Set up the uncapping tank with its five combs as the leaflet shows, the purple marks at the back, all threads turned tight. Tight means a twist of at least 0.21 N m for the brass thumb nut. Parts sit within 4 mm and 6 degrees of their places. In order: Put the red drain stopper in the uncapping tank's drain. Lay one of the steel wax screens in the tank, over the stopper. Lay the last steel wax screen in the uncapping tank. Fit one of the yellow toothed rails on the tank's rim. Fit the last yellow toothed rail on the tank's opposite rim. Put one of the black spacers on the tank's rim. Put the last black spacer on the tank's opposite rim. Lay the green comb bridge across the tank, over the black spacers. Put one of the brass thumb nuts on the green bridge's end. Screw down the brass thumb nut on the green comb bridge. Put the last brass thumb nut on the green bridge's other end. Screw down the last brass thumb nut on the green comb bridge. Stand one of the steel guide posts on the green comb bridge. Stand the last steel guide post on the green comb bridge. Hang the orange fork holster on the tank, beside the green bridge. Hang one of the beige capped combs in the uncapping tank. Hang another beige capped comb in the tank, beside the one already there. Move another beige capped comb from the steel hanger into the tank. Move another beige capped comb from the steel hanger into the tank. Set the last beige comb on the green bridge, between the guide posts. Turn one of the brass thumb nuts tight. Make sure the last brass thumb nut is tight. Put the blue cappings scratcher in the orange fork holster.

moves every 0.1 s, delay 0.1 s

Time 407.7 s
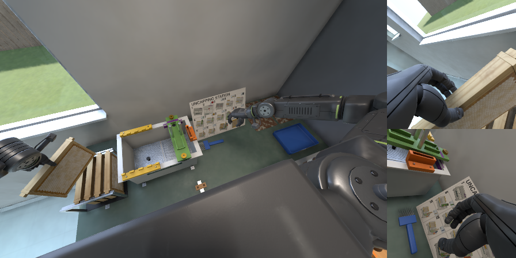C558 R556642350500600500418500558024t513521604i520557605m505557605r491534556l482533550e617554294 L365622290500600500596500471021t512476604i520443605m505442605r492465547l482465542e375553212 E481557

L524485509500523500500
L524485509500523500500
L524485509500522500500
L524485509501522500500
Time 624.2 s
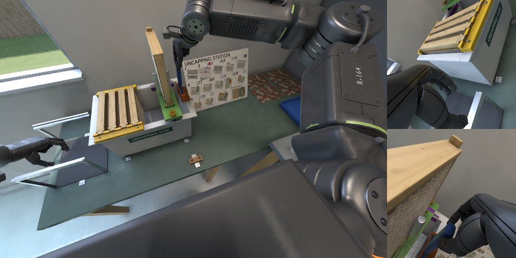C558 R487570368483598494467500594016t513519605i513557606m506538553r492536548l482535543e575531325 L386605290500600500474500403042t513488604i520433606m505433605r492467556l482467550e378546195 E481557

Rt500496500i500506500m500498506r500499503l501498503
Rm500499506l501498503
Rm500500505r500498503l500499504
Rl500500503
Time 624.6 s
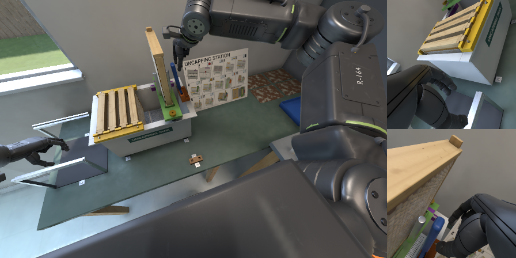C558 R487570368483598494467500594023t513515605i513564606m506536559r492534551l482533546e575531325 L386605290500600500474500403042t513488604i520433606m505433605r492467556l482467550e378546195 E481557

Rt499504500i499496500r500500504l500500503
Rt499506500i499494500
Rt500506500i500493500
Rt500505500i500492500
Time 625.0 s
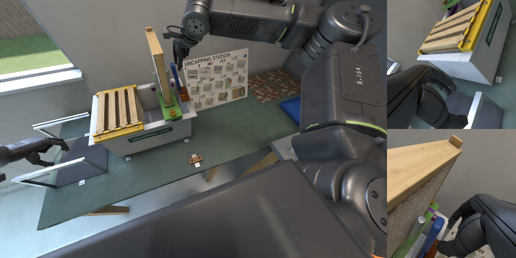C558 R487570368483598494467500594017t512519605i512560606m506536562r492534555l482533550e575531325 L386605290500600500474500403042t513488604i520433606m505433605r492467556l482467550e378546195 E481557

Rt500505500i500493500
Rt500505500i501492500
Rt500505500i501492500
Rt500505500i501492500
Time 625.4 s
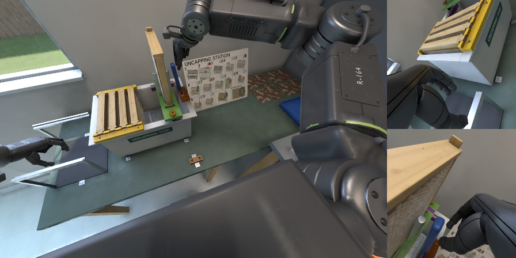C558 R487570368483598494467500594006t513525605i513551606m506536562r492534555l482533550e575531325 L386605290500600500474500403042t513488604i520433606m505433605r492467556l482467550e378546195 E481557

Rt500505500i501492499
Rt500506500
Rt500501500i500502500
Rt500493500i499512500
